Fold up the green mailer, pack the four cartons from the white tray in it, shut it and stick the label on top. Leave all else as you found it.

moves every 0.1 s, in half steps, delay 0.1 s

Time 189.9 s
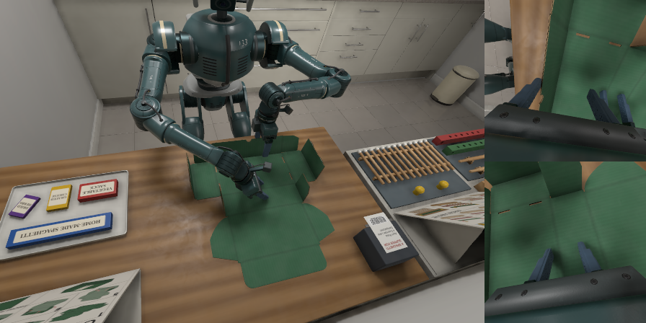C551 R537679362558580514524499403048e440626390 L534660398502600496524496403085e596614439

L510528465495496498467
L508538470
L507544476497498499474
L508528477
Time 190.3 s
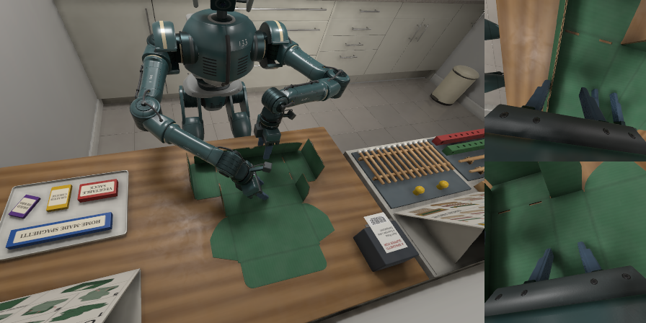C551 R537679362558580514524499403049e440626390 L535663392502600497525496403048e595616438

L507526480497498499487
L506526483
L505526484
L506526485e496506497
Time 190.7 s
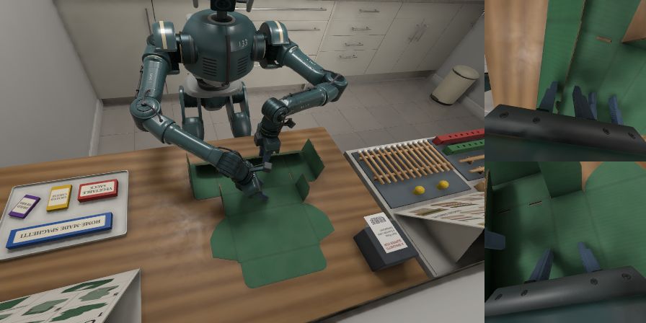C551 R537679362558580514524499403048e440626390 L536668388501600496525496403031e594618438

L506532485e496506497
L506538485
L506544485
L506550485
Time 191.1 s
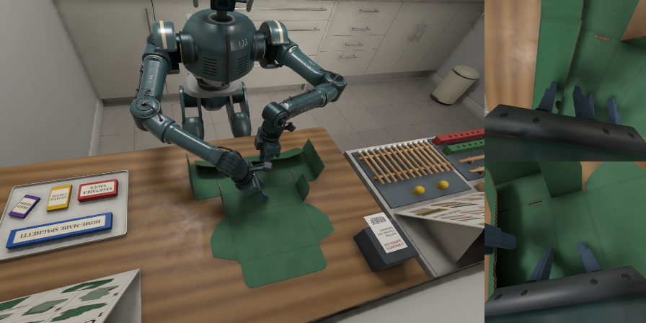C551 R537679362558580514524499403048e440626390 L537670386501600496525496403032e593618437

L507556487
L506554490
hold
hold
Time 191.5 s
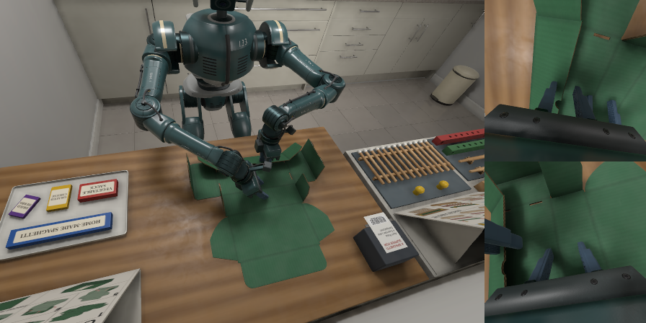C551 R537679362558580513524499403048e440626390 L537672385501600497525497403032e593619437

hold
L502528499497500499500
hold
hold
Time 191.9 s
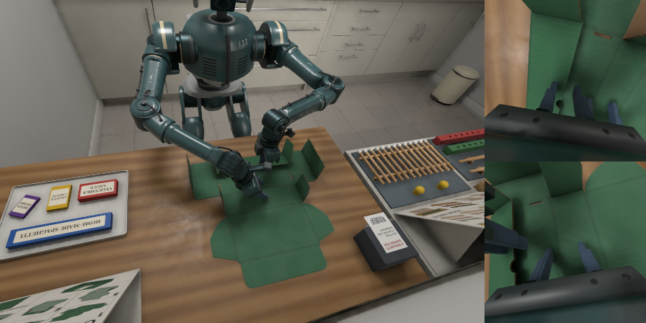C551 R537679362558580514524499403049e440626390 L537674385501600496525495403031e593620437

hold
hold
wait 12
L501522502
L498494513
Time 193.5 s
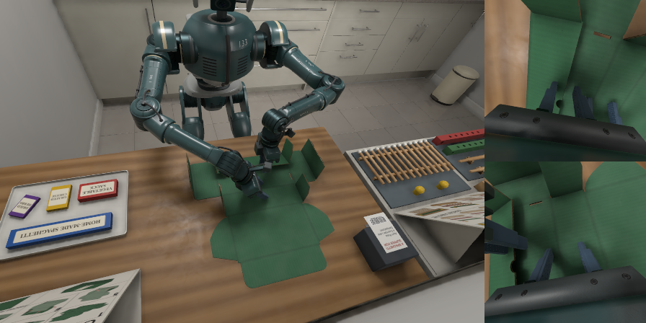C551 R537679362558580514524499403049e440626390 L537674385501600495525495403030e593620437

L493464529
L487448551
L481448565
L481460572e517476514
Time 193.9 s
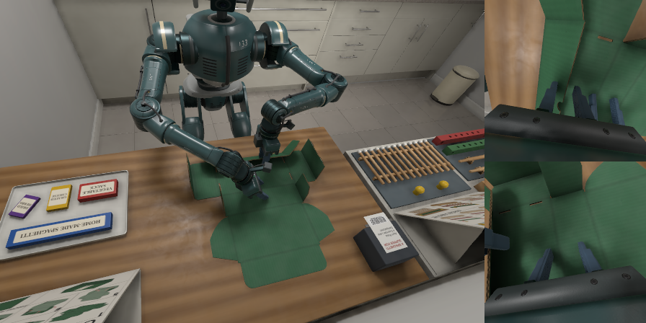C551 R537679362558580514524500403049e440626390 L535666393502600495525495403030e596616439

L484466578500498500526
L502460577
L521456571503494501500
L538470564504470503500
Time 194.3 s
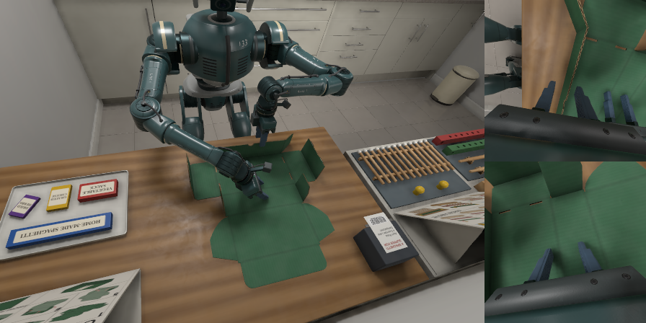C551 R537679362558580514524500403049e440626390 L534657408502600494526494404047e602612444

L547488556504442503500
L551500554504430503500
L552504551504428503500
L549512551505428504500
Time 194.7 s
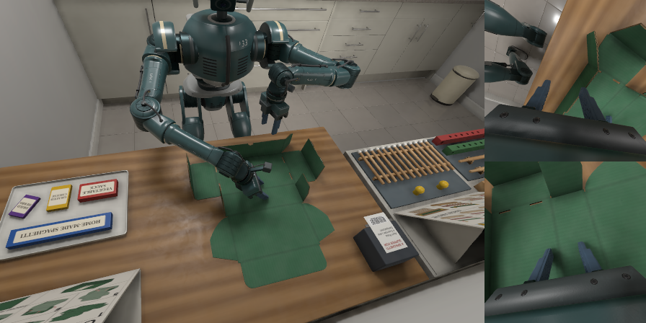C551 R537679362558580515525500403049e440626390 L544655421502600496562496422056e611612456

L545524544505428504500e532504562
L530544529504428503500
L515564515504432503500
L505584504503458501500
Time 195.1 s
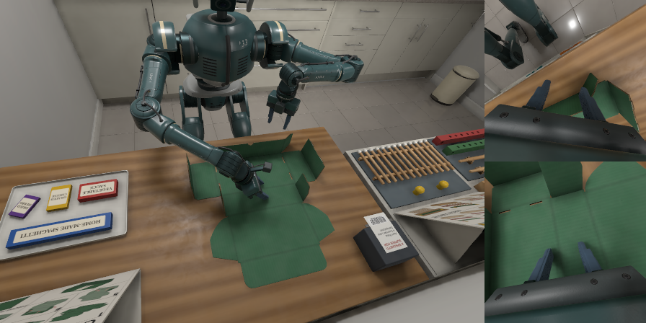C551 R537679362558580514525500403049e440626390 L552662429500600499594499465056e617615467

L502588499500484500500
L502558499
L502522499500500500500
hold
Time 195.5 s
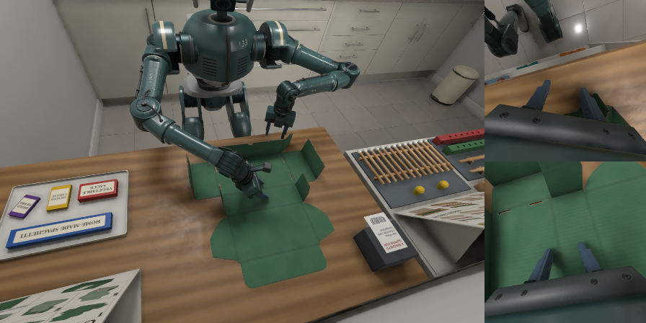C551 R537679362558580515525500403049e440626390 L552676429500600500597500477056e617621467

hold
L510500474
L524500448497502502500
L537500443482502505500
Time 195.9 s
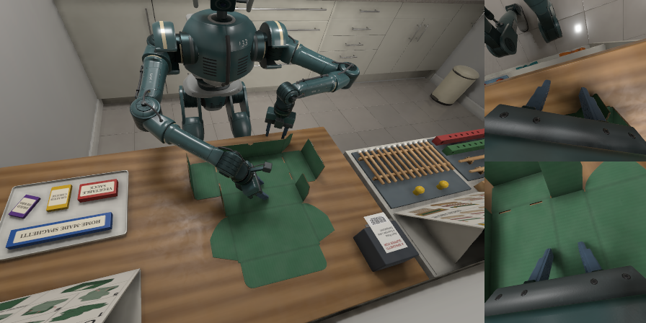C551 R537679362558580514525500403049e440626390 L553676425500600500597500477056e616621467

L547500453470504508500
L540500457470514508500
L527502458478528505500
L515502464489552504500e507490517
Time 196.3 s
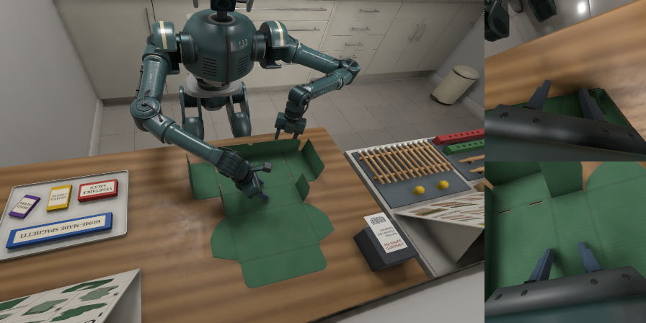C551 R537679362558580514525500403049e440626390 L561675415494598482595500469056e620621477

L509502475498574501500e502488499
L504498479506584494500e493494474
L499496482511584487500
L495492482514582481500
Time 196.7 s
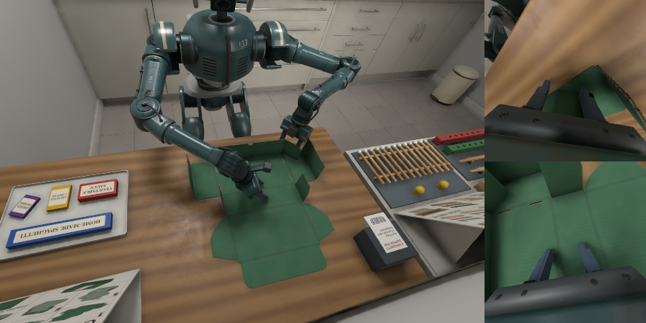C551 R537679362558580515525500403049e440626390 L563675410487598488567500425056e619619472

L490490483514576476495
L477488483509552479500
L461488483504526486483
L455492486
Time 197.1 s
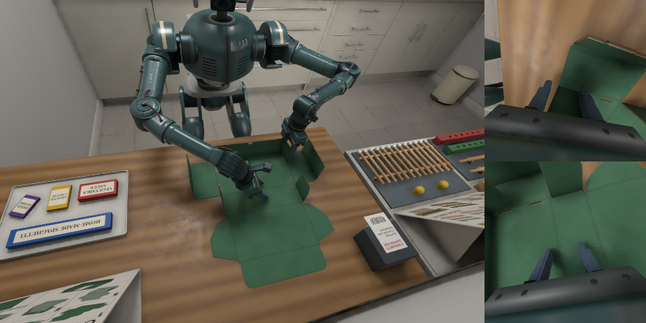C551 R537679362558580515525500403049e440626390 L559673407499600500527500404047e612618458

L458498491500502500483
L466500496
L472502499
L487502501
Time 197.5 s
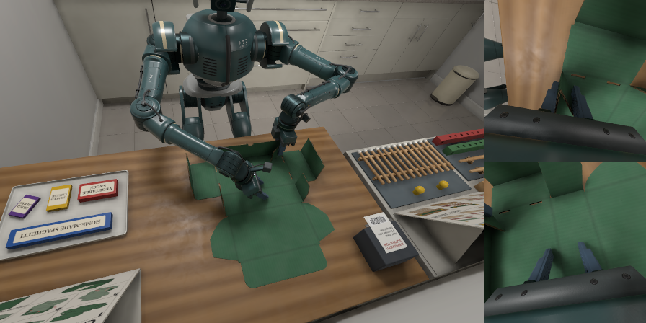C551 R537679362558580515525500403049e440626390 L551672405500600500524500403026e609618453

L496502500
hold
hold
hold
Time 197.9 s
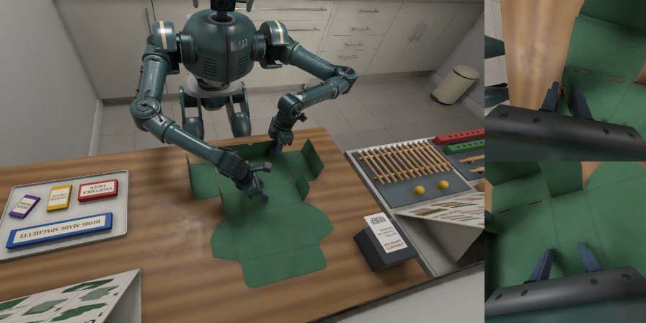C551 R537679362558580515525500403049e440626390 L550672405500600500525500403026e608618453

L501502497500500500513
L502502492
L504502486500500500521e497490495
L505498484e497490495
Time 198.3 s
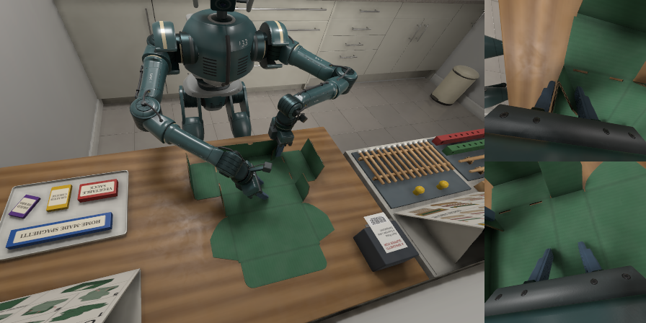C551 R537679362558580515525500403049e440626390 L550672404500600500525500403048e608617452

L505494484500500500507
L505486488
L502472492
L500440496
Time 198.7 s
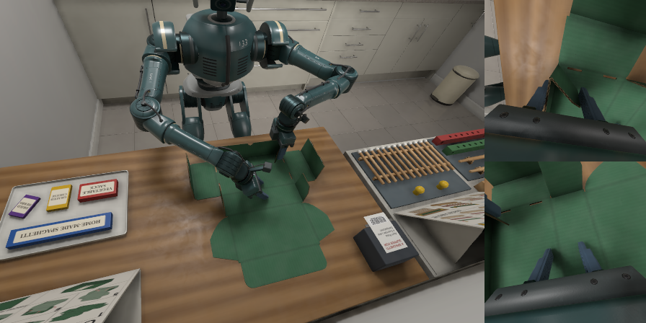C551 R537679362558580515525500403049e440626390 L551669402500600500525500403055e608615451

L502414495500498500483
L511418478502484499500
R498524508 L521442461503466501500
R498506508 L528474448503448501500
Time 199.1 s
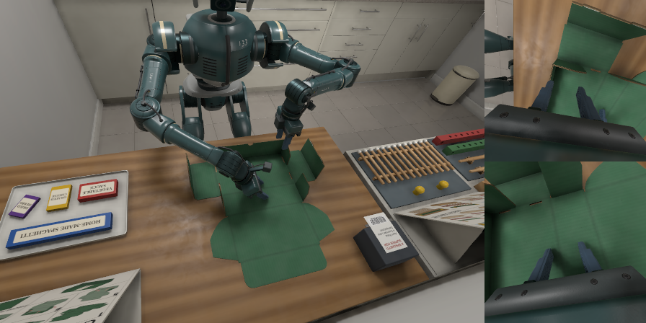C551 R537679362558580515525500403049e440626390 L553653397500600500536500407038e606609450

R497482511500498504489 L532496443503434498500e482488480
R488450516497494502500 L531504441503426496500
R477422520492486502500 L530502440501424497500
R471424521488464507500 L531504441502424499500
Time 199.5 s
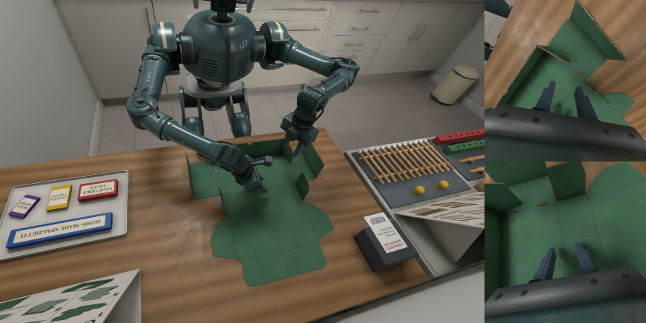C551 R535670365556582516529498404038e436620389 L559652385501600503578501437038e602607445

R470436519484444511500 L531506441502424499500
R463448516480434513500 L531506441501426497500
R452456513479432512500 L530504442501426497500e467492473
R442468507479434512500e500466500 L530510442501426497500
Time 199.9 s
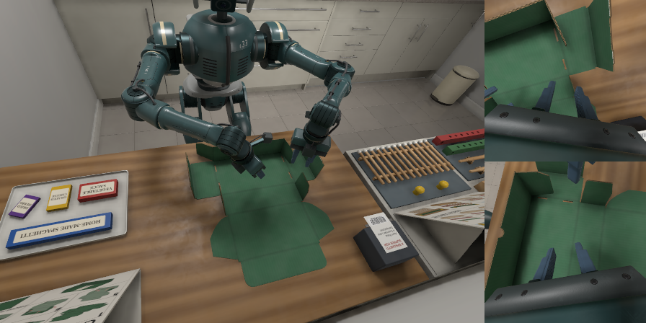C551 R526657369539588525568491428038e438613389 L566653372499600505599501489038e595607439

R436478504480434513500 L528518443501430497500
R432484501480434513500 L522548453500454500500
R431492500480434513500 L516576463500480500482
R432490497479434512500 L509570479499494498500
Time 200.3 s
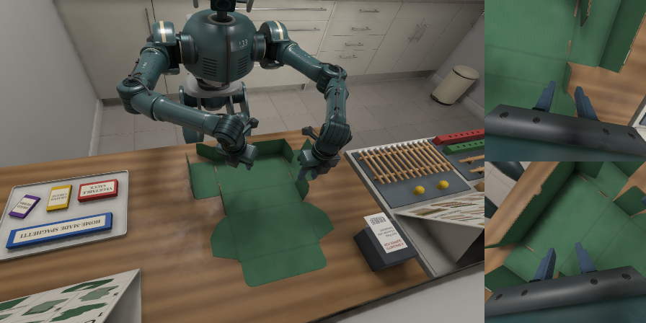C551 R512653369518595526595490470038e435607389 L571662362498600506597501524038e587610433

R430490498477434513500 L501546493499500498470
R431488500478434514500 L500524500
R436488501482438512500 L500514500498502501480
R461494499489460509500 L500506500
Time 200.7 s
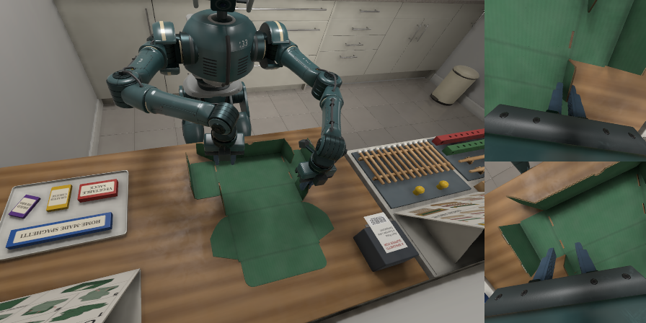C551 R498651369499599515598498519038e429603390 L571669361498600505597500525004e586614432

R486498499
hold
L500502500499500498500
L500498504486500496500
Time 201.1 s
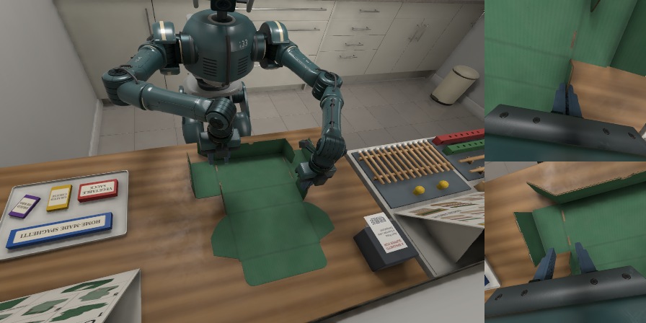C551 R496650369497599513597500525038e428603390 L571669361498600505597500525003e586614432

L499494510473500492500
L498492513466500492500
L496494514467500491500
L497494515467500491500
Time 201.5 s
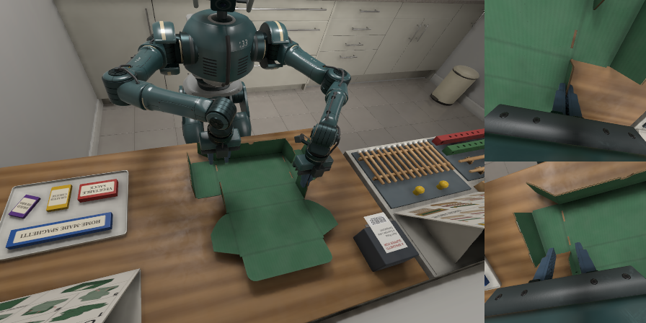C551 R496650369497599513597500525038e428603390 L570666363504599484597500525003e598613441

L495496516466502492500
L495498516466502492500
R501504497 L495500516465502490500e535498542
R502524492510500501500 L495502519465500490500
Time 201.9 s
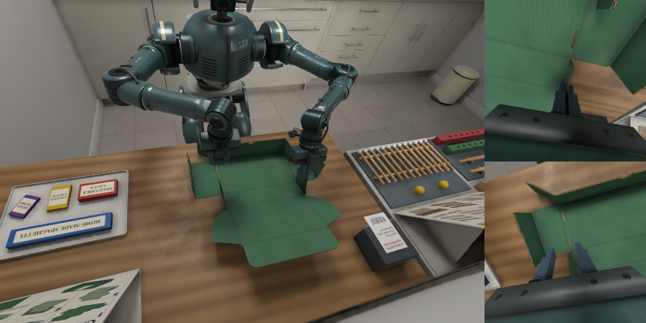C551 R496651369497599513597500524038e428603390 L570664367510591460597500525003e607613450

R505544484521500504500 L495502519467500491500
R504556479527500508500 L495506519468502492500
R506556478525500509500 L495508519468502492500
R507556480524500507500 L496510521467502491500
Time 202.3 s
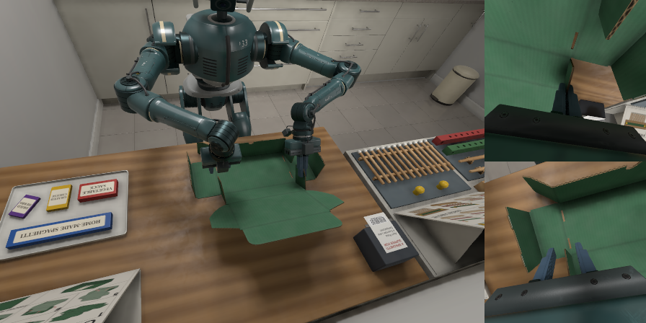C551 R497661365492595530597500524038e438610389 L569663370516577438597500525003e612615458

R505552481524500505500 L495512519472502491500
R502534487515500503500 L496512514484502495500
L498514505
hold
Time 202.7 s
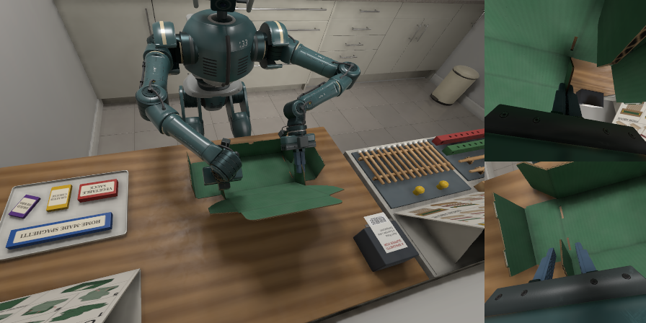C551 R497668362490591541597499524038e447615390 L568662373518566427597500525003e614618462

R499500498498500501500
R500504500498500501482
R500514512496500500500
R499524519496498500475
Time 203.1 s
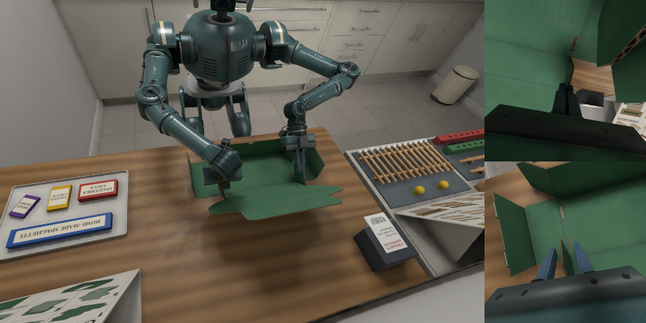C551 R497669363490591540597500524024e445615389 L568662373518566427597500525003e614618462

R499520514
hold
hold
R502500499500500500494
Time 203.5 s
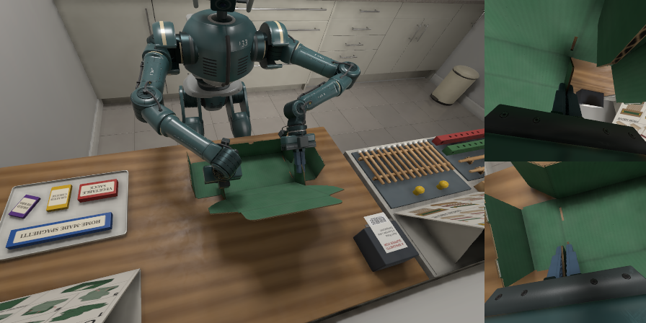C551 R497671365489592539597500525006e443616389 L568662373518566427597500525003e614618462

hold
R499500498 L499514503502500499514
hold
hold
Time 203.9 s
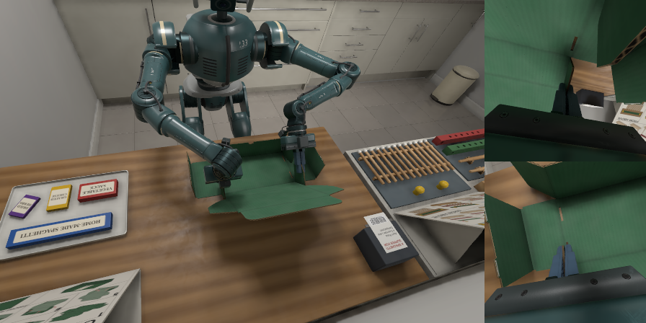C551 R497671365489592539597500526002e443616389 L568664373518567428597500525011e614618462

hold
L499496503500500500524
L495476516
R500502500495500498500 L491454533
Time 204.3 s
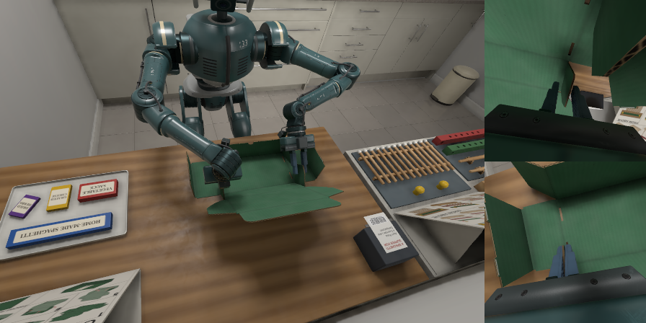C551 R497671365489591540597500525002e443616389 L567662374518567428597500525034e614618463

R499506503482500496500 L488444541
R498510505470500492500 L493448541503500501540e511470519
R497512506465500490500 L511470535514502508540
R497514506463502491500 L526490531525504516540
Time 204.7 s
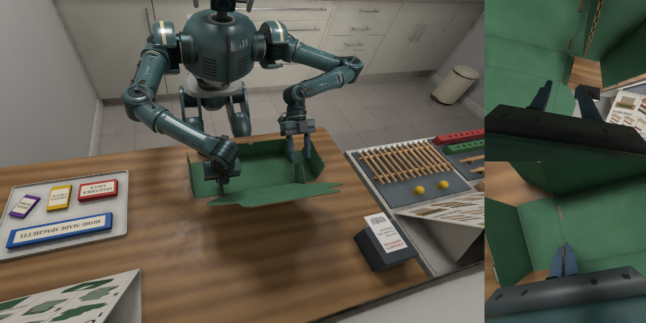C551 R497673366493597523597501525002e434614389 L567652383516570430597501524058e617612468

R499516507463502491500 L534500529535504522540
R498514505465500490500 L532500525539506524540
R498514505465500490500e463488503 L529502523541506525534
R500514504465500490500 L529502523542506527500
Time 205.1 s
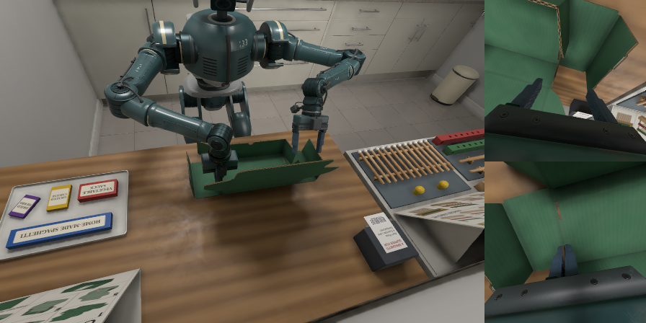C551 R496676368500600496597501524002e424613390 L574652388501588452597511522094e620609474

R500516504465500490500 L530500525542506527500
R499516503467500491500 L530500525542506527500
R501514502480500493500 L528502526544506526500
R500512500 L525506525540506523500
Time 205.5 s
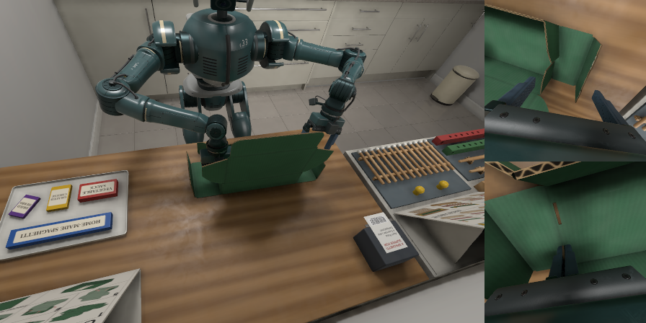C551 R496679369506597475597501525002e419612391 L580652394481597482595523523110e619609473

R502516499 L512528514524504514500
R502518499497500499500 L497552502
Re500510500 L473552492502500499500e494510485
L456542488503500496500
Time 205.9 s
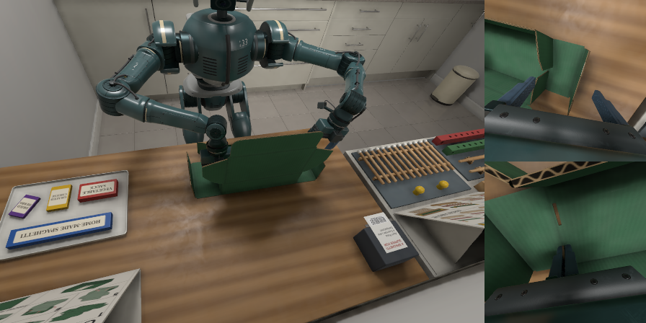C551 R496680369505597476597501525002e420613391 L580660395475597494594526524110e618612470

L462546489503500489500
L480560493505500484500
R499516498 L491566496504500482500
L496564497504500482500
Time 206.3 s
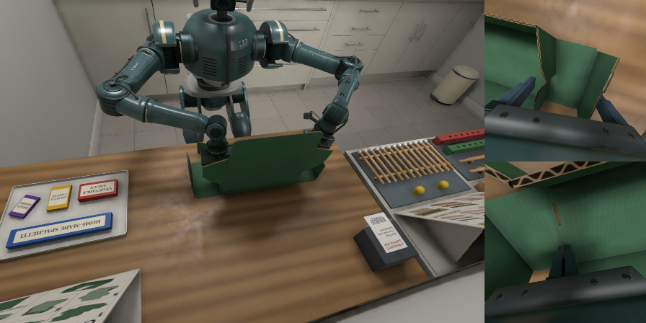C551 R496680369505597476597501525002e420613391 L574672394485599496596516524110e615614463

L497546499
L496522497
L494506497
L491504496500500500500
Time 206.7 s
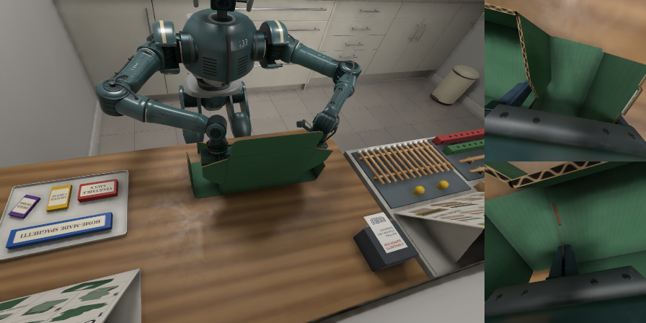C551 R496680369505597476597501525002e420613391 L574678393490599497596510524110e614616461

L486504496
L486502496
L489502497
hold
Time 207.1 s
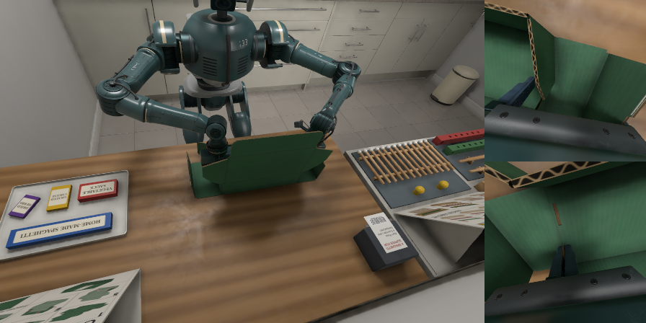C551 R496680369505597476597501525002e420613391 L572678393491600497597510524110e613616460

hold
L495502498
L492502498
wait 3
L494494494
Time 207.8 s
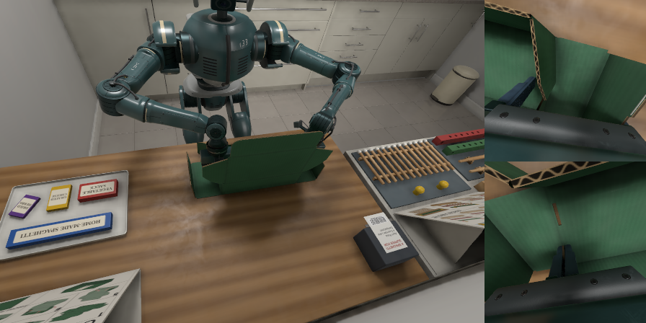C551 R496680369505597476597501525002e420613391 L572678393491600497597509524110e613616460

L495486491499502503500
Re497508499 L495478491e498486497
L493478495499502503500
L493476495
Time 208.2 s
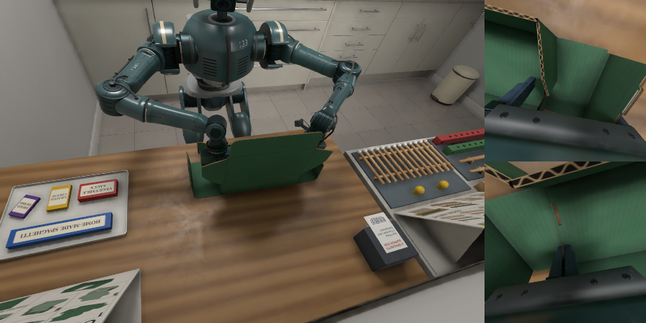C551 R496680369505597476597501524002e420613391 L571675392491600498597510523110e613614459

L490474494
R502516499495500498500 L485466494498500508500
R502518499492498498500 L481458495496500518492
L478456494494500526500
